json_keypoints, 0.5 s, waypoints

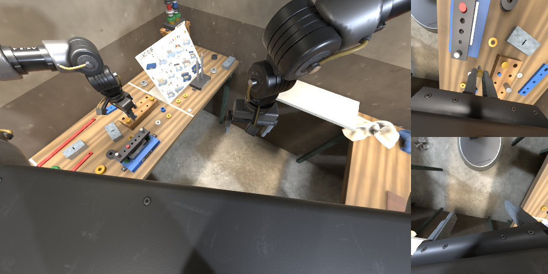R 374 -96 297, 0 0 -100, 0 100 0, 110. L 477 403 167, 1 0 -100, 43 90 1, 13. Base. Camera 115 8 700, 48 6 -88, 12 -99 0
{"right": {"points": [374.6, -95.8, 417.1, 374.3, -160.8, 297.2, 374.4, -30.8, 297.1]}, "left": {"points": [475.2, 402.4, 287.0, 483.7, 417.8, 167.1, 469.3, 387.7, 166.9]}, "base": [0.0, 0.0, 0.000]}

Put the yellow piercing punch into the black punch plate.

{"right": {"points": [374.4, -95.8, 418.0, 374.2, -160.9, 298.0, 374.3, -30.9, 298.0]}, "left": {"points": [369.1, 388.2, 287.0, 373.5, 397.4, 167.0, 364.7, 379.0, 167.0]}}
